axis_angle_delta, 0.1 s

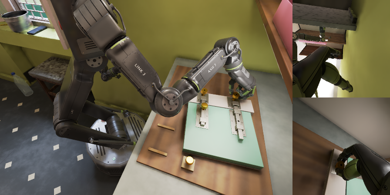R 517 -421 874, 0 2 -100, 62 -79 -2, 19, tips 15 30 124, 23 63 125, 6 65 125, -10 41 57, -22 42 51. L 228 188 797, 62 28 73, -45 89 3, 96, tips 15 12 123, 21 -106 124, 4 -106 125, -13 -107 122, -28 -104 102. Base. Camera -2 -711 1344, 24 65 -72, 92 -38 -3

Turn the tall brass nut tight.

right position: 0.0 -0.1 0.0; rotation: -0.03 0.03 -1.00 21.5; gripper: 0.5; thumb: 0.0 0.7 -0.1; index: 0.0 -0.1 0.0; middle: 0.0 -0.5 -0.1; ring: 0.0 0.1 -0.1; little: 0.1 -0.1 0.0
left position: 0.0 0.0 0.0
base: 0.0 0.0 0.0
